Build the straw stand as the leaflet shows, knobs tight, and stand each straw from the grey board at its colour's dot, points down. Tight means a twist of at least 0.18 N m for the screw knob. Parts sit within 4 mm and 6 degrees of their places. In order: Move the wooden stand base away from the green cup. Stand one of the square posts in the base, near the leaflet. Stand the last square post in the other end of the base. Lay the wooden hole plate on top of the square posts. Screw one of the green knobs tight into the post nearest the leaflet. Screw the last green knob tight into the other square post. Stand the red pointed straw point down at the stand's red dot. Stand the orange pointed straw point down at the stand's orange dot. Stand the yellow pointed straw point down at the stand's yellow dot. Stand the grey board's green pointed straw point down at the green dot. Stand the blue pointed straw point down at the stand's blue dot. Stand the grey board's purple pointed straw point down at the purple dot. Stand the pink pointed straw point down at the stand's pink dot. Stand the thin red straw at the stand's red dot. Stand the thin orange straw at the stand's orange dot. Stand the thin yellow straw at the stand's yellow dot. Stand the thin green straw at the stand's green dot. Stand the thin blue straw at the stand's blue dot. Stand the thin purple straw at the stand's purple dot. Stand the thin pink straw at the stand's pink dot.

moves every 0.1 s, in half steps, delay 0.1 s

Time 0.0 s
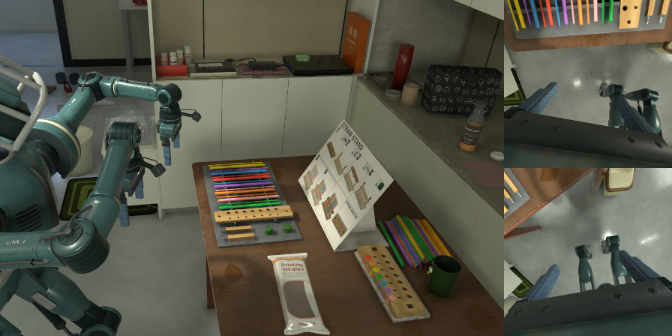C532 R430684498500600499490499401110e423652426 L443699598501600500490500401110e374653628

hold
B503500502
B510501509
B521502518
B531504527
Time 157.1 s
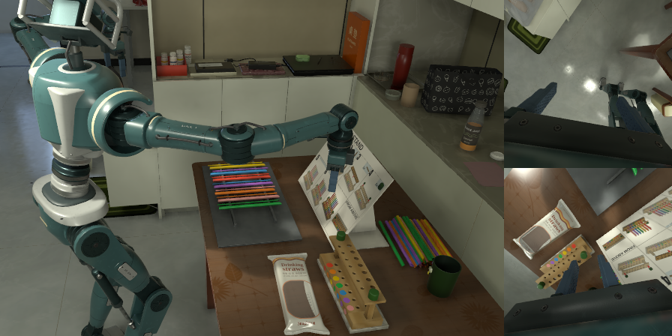C532 R566684534500600500523500597036e497637504 L373668708500600500566500425110e304622678

hold
hold
hold
R500500503
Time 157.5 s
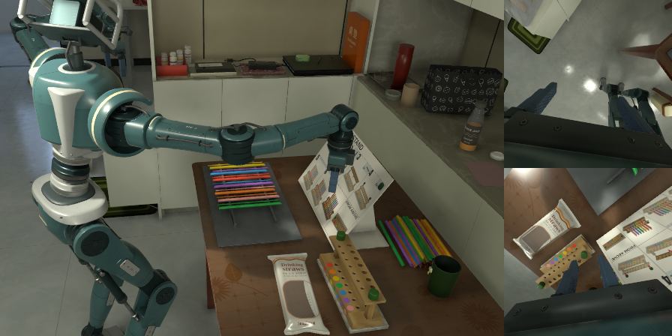C532 R566684534500600500523500597036e497637504 L373668708500600500566500425110e304622678

R504500520504496498500
R509500550511490494500
R514498587519482488500
R514494625529476483500e510498525
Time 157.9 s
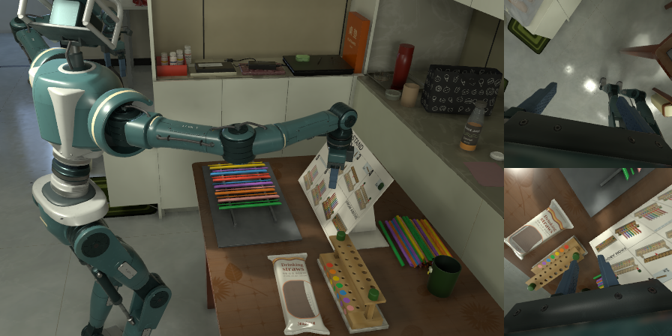C532 R568684542503600506518493598036e498637506 L373668708500600500566500425110e304622678

R509486661536472481500e509492535
R497478690543470479500e509498538
R480464715551468479500e511500545
R461452728558466480500e511494550
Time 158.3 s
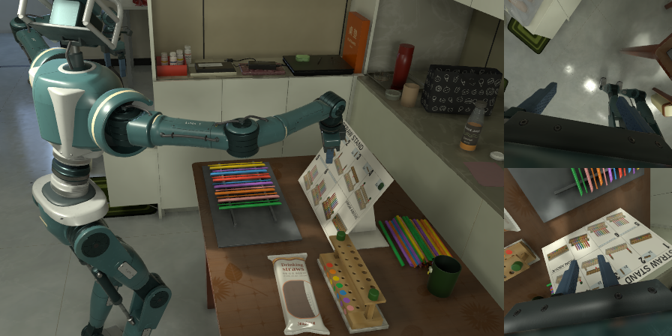C532 R568680579512592536494464593036e500636513 L373668708500600500566500425110e304622678

R441440729561470482500e507498549
R422428723562474488500e504502552
R406422708562478494500e503500554
R401420680559482497500e503500554
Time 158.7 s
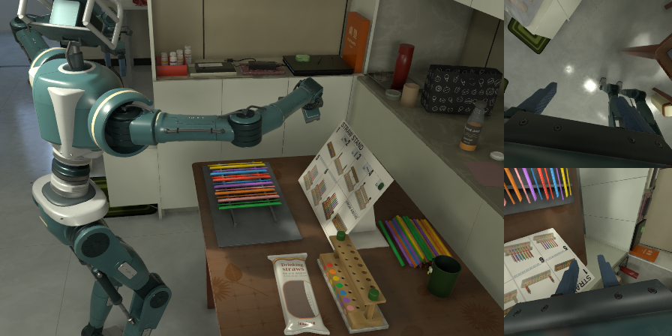C532 R550665633508561579469426560036e502636528 L373668708500600500566500425110e304622678

R400422655555488501500e500500548
R407428629548492506500e498504547
R415436604542496507500e497504540
R430450579533498508500e496504534
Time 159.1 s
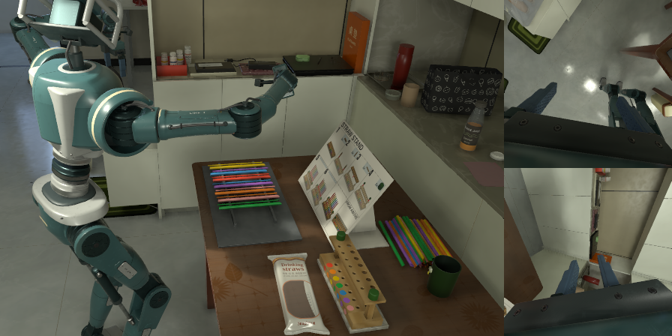C532 R532651660501533594468410531036e502636537 L373668708500600500566500425110e304622678

R444462557525500508500e496502526
R460472539517500507500e497502521
R477484523512500505500e498502511
R489494509e499502501
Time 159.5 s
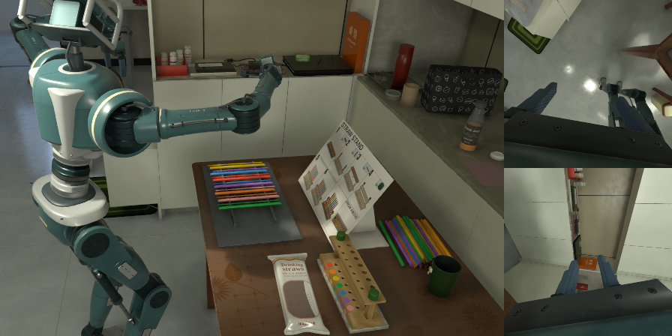C532 R520643671499517599474405516036e501636543 L373668708500600500566500424110e304622678

Re500502500
hold
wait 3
R499500501500502500500
R496502507503502500500
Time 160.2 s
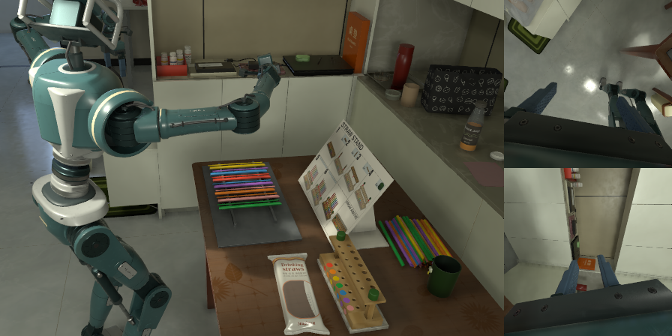C532 R520643671499515599474404515036e501636544 L373668708500600500566500424110e304622678

R491506513504502498500
R488514519507506498500
R486518525508510497500
R485528529507514498500
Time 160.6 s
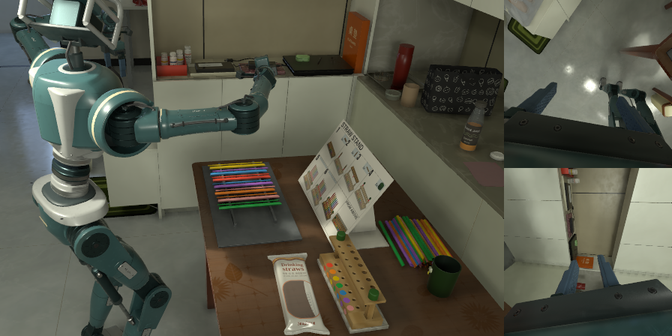C532 R518645675503511599474404512036e501637545 L373668708500600500566500424110e304622678

R486540528505518497500e494500524
R489554525501522496500e493510529 Le501500501
R493572517494528495500e492516530
R492592509487532494500e492512533
